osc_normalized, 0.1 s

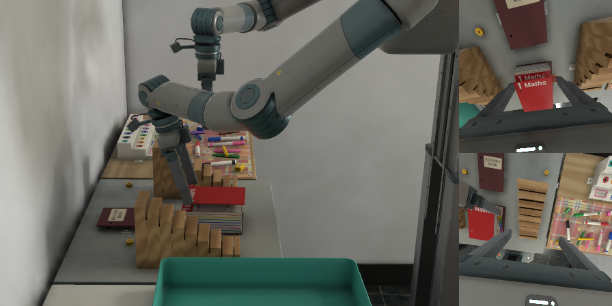R 516 -216 213, 0 0 -100, -1 -100 0, 128. L 555 1 92, -30 2 -95, -5 -100 0, 116. Base. Camera 477 1567 760, -1 -94 -34, -100 1 1

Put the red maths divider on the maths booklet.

[0.000, 0.000, 0.000, 0.000, 0.000, 0.000, -1.00, 0.008, -0.002, -0.007, 0.000, 0.000, 0.000, -0.68, 0.000, 0.000, 0.000]
